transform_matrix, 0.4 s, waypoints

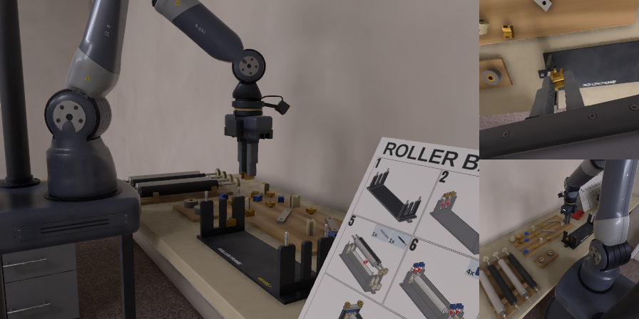R 379 -171 152, 0 0 -100, 16 -99 0, 16. Base. Camera -94 -979 337, 48 86 -17, 87 -49 0
matrix: 0.987 0.160 -0.001 0.379 0.160 -0.987 -0.003 -0.171 -0.001 0.002 -1.000 0.152; gripper: 0.016
base: 0.000 0.000 0.000

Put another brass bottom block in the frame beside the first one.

matrix: 1.000 0.010 -0.006 0.316 0.010 -1.000 -0.002 -0.152 -0.006 0.001 -1.000 0.135; gripper: 0.008
